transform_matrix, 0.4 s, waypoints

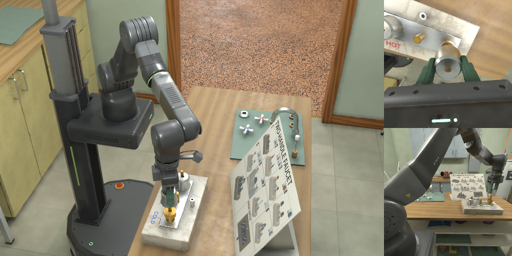R 419 -536 166, 0 0 -100, 39 -92 0, 46. Base. Camera 710 -1483 1171, -18 77 -61, 98 22 0
matrix: 0.920 0.393 0.000 0.419 0.393 -0.920 -0.002 -0.536 -0.001 0.002 -1.000 0.166; gripper: 0.046
base: 0.000 0.000 0.000

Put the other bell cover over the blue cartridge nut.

matrix: 0.920 0.393 0.000 0.420 0.393 -0.920 -0.004 -0.536 -0.001 0.004 -1.000 0.137; gripper: 0.036
